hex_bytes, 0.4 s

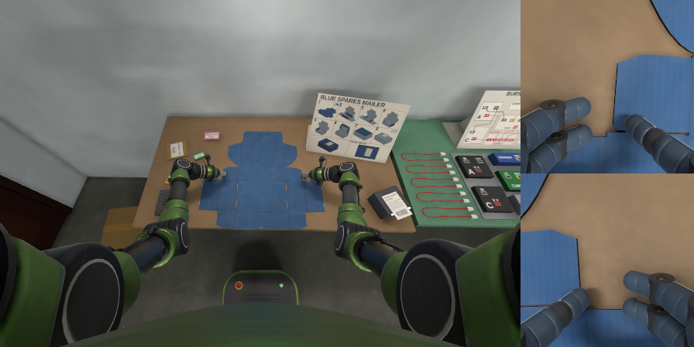R 245 927 507, -18 91 38, 98 20 -1, 25, tips 0 -22 146, 12 21 147, -12 19 146. L -206 927 516, 20 91 36, 98 -20 -2, 25, tips 0 22 146, 12 -21 146, -12 -19 146. Base. Head 0 60. Camera 1770, 0 87 50, 100 0 0

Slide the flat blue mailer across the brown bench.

57580270C80D74B80FC8880080080080080080080081880F57F8017117F67507FFC748008008008008008008007EC804800800800800800
